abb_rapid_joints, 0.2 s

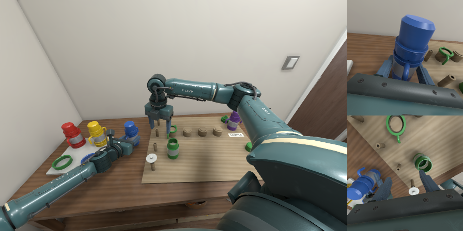R joints 89 50 -83 100 -90 96 107, 475 -235 988, 2 1 -100, -84 -55 -2, 72. L joints 65 12 -92 74 -5 -16 -104, 598 -128 892, 63 -72 -30, -75 -66 -1, 57. Torso joints 388. Base. Head -35 34. Camera 102 -51 1335, 68 -47 -56, -57 -82 0
T_ROB_R: MoveAbsJ [89.0,49.6,-82.7,100.0,-90.0,95.7,107.2], vmax, fine, tool0;
T_ROB_R: g_MoveTo 71.8;
T_ROB_L: MoveAbsJ [64.5,12.5,-91.6,74.3,-4.8,-16.2,-103.8], vmax, fine, tool0;
T_ROB_L: g_MoveTo 56.9;
Set_torso [387.7];
Set_base [0.0,0.0,0.0];
Set_head [-34.8,33.9];

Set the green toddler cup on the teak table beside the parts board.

T_ROB_R: MoveAbsJ [86.5,57.8,-82.7,109.4,-90.4,94.0,108.3], vmax, fine, tool0;
T_ROB_L: MoveAbsJ [67.6,21.4,-93.2,81.3,-2.9,-13.9,-103.1], vmax, fine, tool0;
T_ROB_L: g_MoveTo 47.4;
Set_head [-34.7,33.9];
